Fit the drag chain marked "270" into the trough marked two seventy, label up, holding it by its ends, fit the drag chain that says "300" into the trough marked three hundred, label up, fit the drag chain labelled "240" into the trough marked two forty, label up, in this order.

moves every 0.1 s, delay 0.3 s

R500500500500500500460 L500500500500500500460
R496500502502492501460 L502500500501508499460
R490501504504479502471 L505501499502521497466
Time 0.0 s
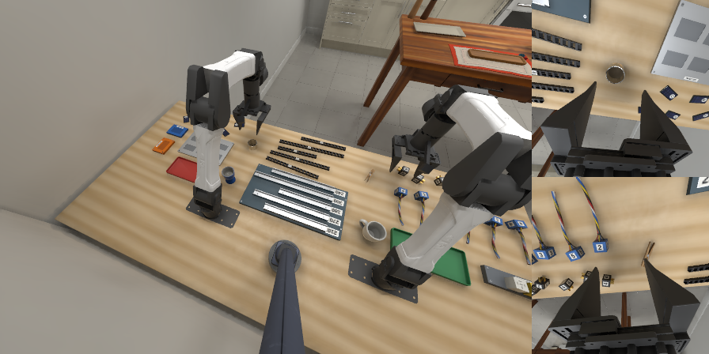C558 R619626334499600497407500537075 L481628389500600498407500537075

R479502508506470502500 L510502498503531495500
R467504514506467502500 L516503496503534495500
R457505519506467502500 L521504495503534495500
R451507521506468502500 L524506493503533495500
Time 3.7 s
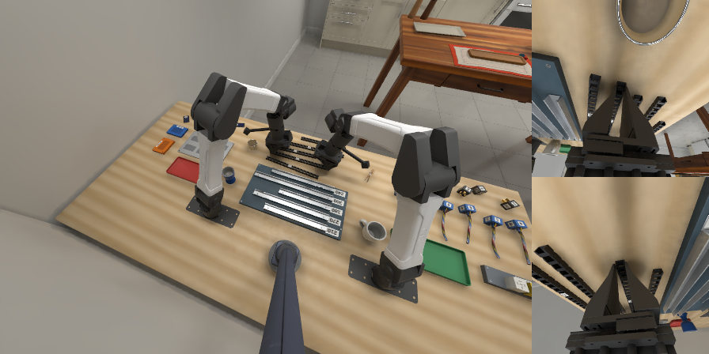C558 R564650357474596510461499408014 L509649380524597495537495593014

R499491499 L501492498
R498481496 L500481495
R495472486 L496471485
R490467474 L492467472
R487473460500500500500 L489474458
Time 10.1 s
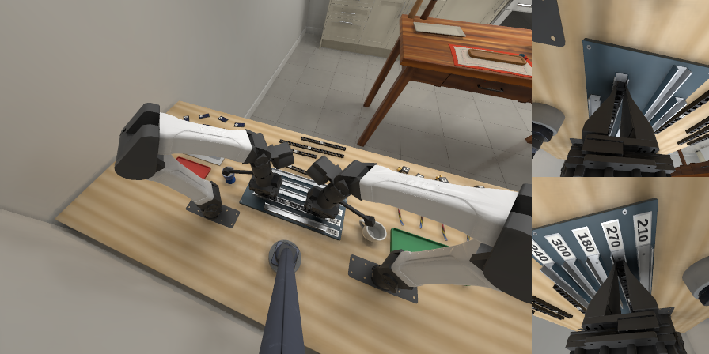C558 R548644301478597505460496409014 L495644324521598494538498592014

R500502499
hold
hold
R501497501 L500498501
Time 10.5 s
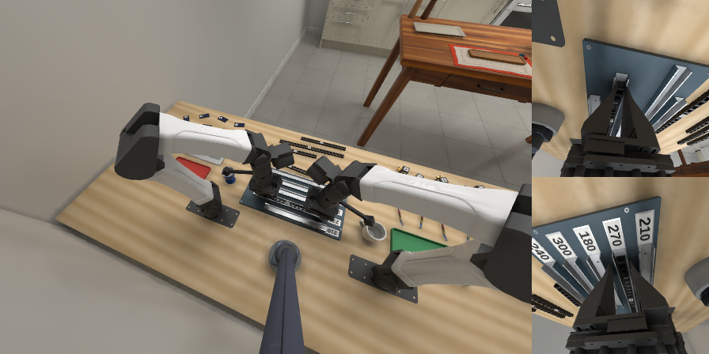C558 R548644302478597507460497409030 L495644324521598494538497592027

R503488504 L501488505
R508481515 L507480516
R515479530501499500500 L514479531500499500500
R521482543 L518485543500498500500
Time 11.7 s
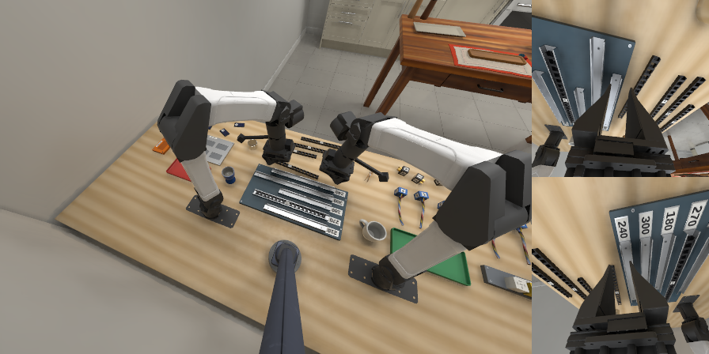C558 R565634335478597508462499407030 L506635357521598495536497593030

R527504550500499499500 L516503551
R525507548 L514507551500498501500
R523512544 L511511547
R519518535499499500500 L508516538
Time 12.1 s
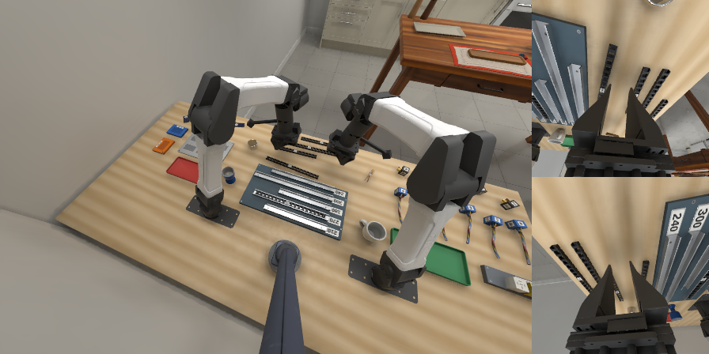C558 R575633356479597509463500407030 L514634377521598497535496594030

R514524522 L506522527
R508524511 L504523516
R504521504 L501520507
R502515501 L500513502500500500500
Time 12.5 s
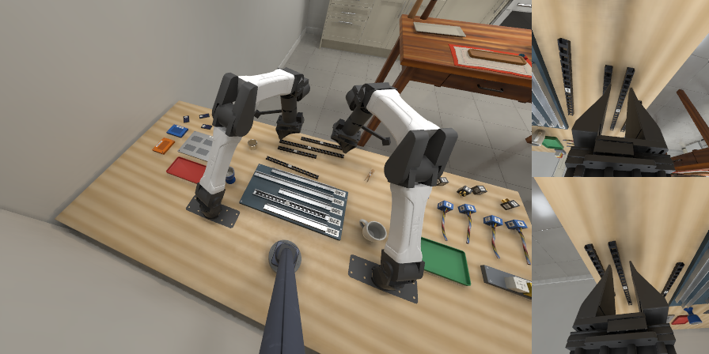C558 R583638372479597510464502407030 L519639394521598498534495594030

R501509499 L500507500
hold
hold
R501505501 L500505500
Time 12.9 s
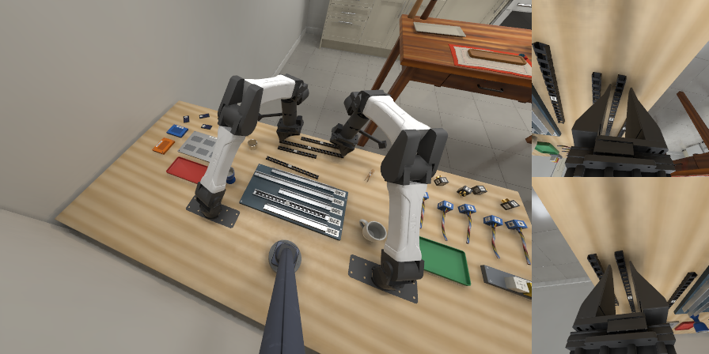C558 R584645374479597509464501407030 L520645397520598498534495594030

R500509501 L501509500
R500511501 L501511500500499500500
R501510501500501501500 L501510500
R500508501 L500509500
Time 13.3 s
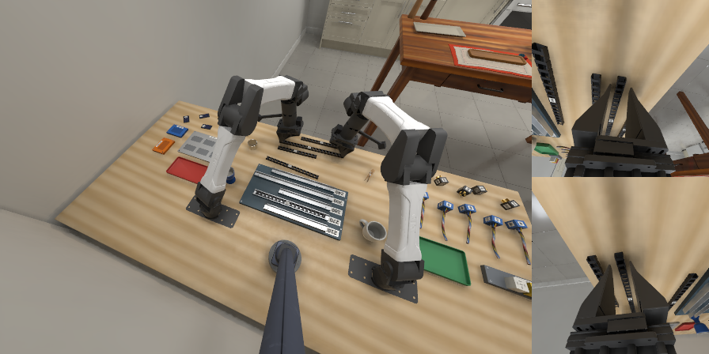C558 R584646374479597509464501407030 L520646397520598498534495594030

R500507501 L500507500
hold
hold
R501503500500500500470 L500503499499500501470
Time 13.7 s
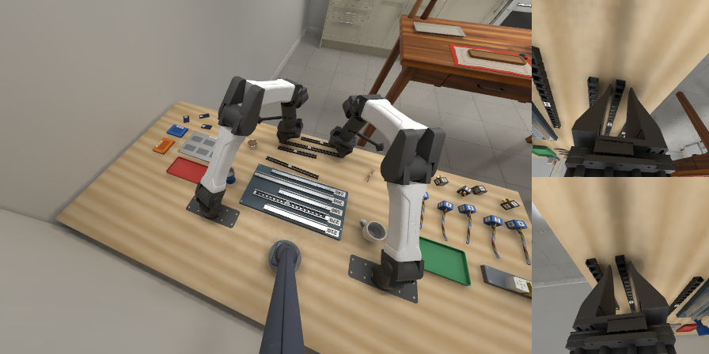C558 R584649375479597509464501407030 L520649397521598498533495594030

hold
hold
hold
hold
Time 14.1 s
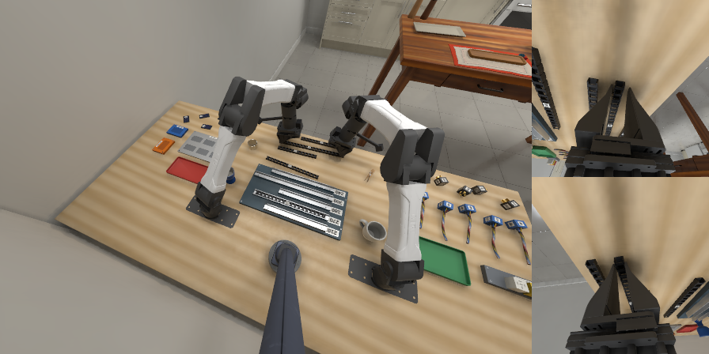C558 R584649375479597510464502407014 L520650397520598497533496594015

L500502500500500500500
hold
hold
R501503499499500500510
R501503499499500500507
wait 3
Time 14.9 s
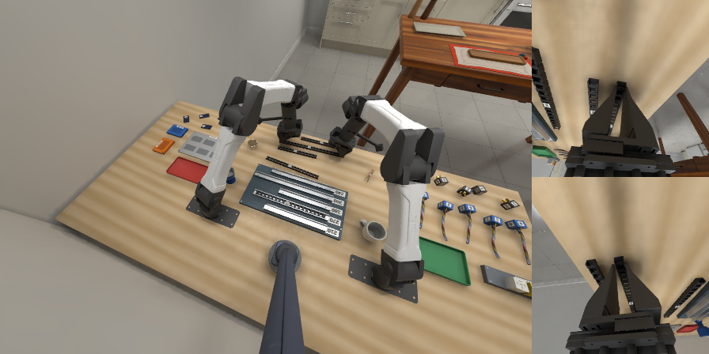C558 R584649375479597509464501407024 L520650397520598497533496594014

R500504500
R500506500500500500479
R502506500
hold
hold
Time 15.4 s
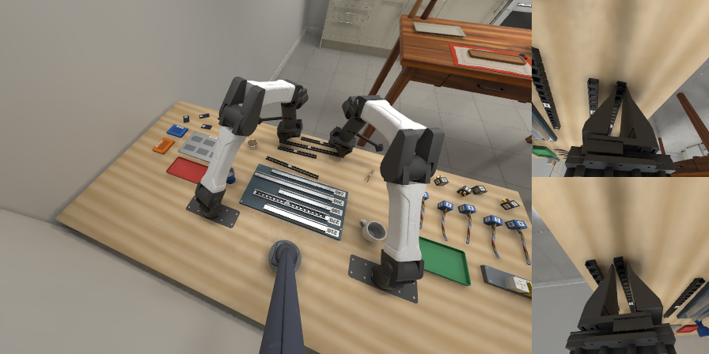C558 R583649375479597509464501407014 L520650397520598497533496594014

R500506499
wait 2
R501498498 L500494500
R500489496 L499485498
R496478488499501500500 L496476490
R492470479 L489470482
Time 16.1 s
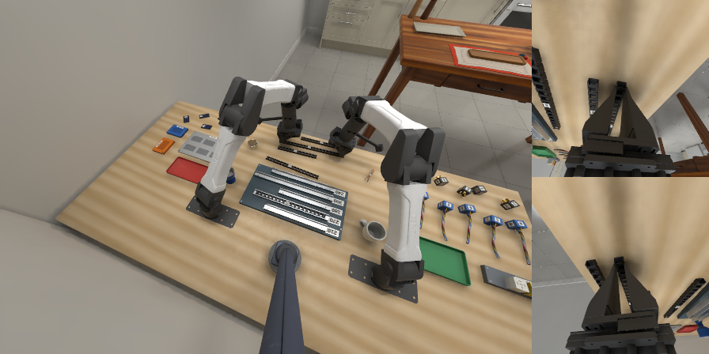C558 R584649375479597510464502407014 L520650397520598497533496594014

R486470467 L485472472501501499500
R481477458499502500500 L482479464
R478485453 L479488458500501500500
R477491453498502500500 L478493456500501500500
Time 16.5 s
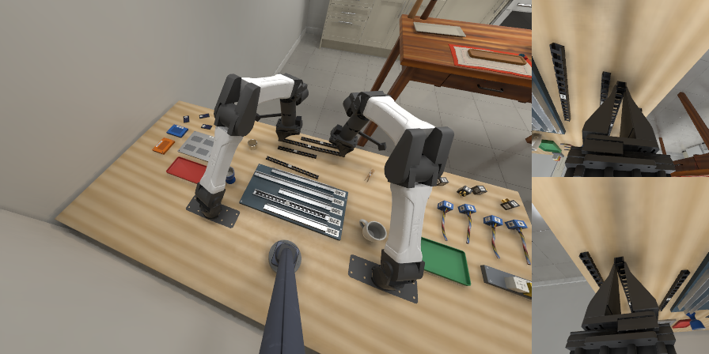C558 R581642370478597509464501407014 L518641392520598497533496594014

R477494453 L478496455
R476495452499502501500 L477497453501501499500
R477498452 L478496456501502499500
R477501453500503501500 L479496460
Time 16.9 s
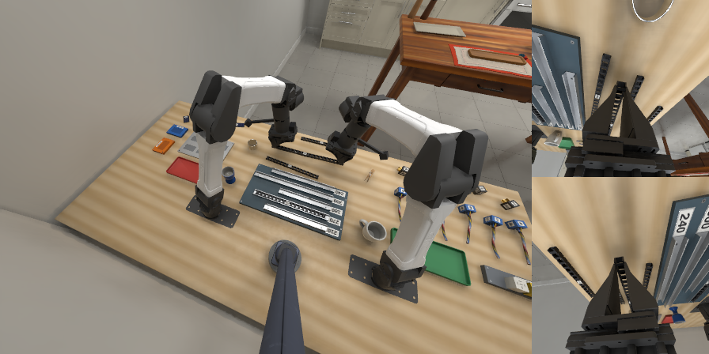C558 R572636352478597508463500407014 L509636375520598496535497594014

R479503455 L481499463501502499500
R482504461499502500500 L483502467501502499500
R485505468499502500500 L486505473
R487507473 L489507478
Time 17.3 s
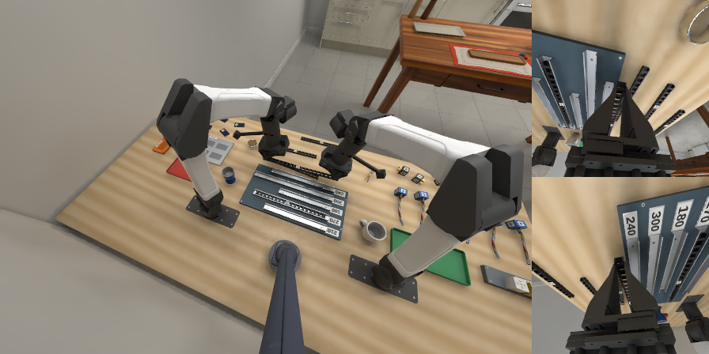C558 R562636334477597508462499408014 L500635358520598495536497593014

R492509482 L493509486
R496509491 L497509494
R498506496 L499507499
hold
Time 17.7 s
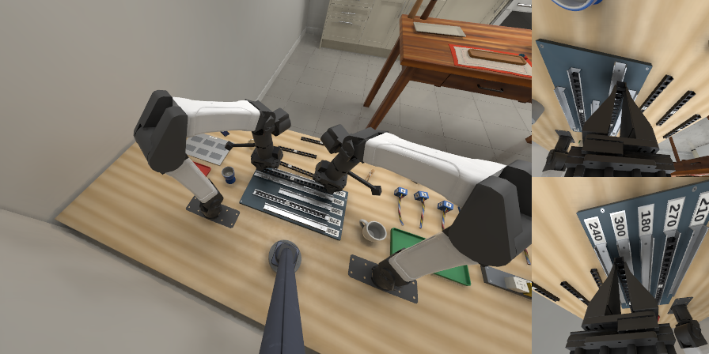C558 R556638322477597508461498408014 L495637347521598495537497593014

hold
hold
R499505498499501498500 L501504501502500502500
R499509499498501496500 L502508501502500504500
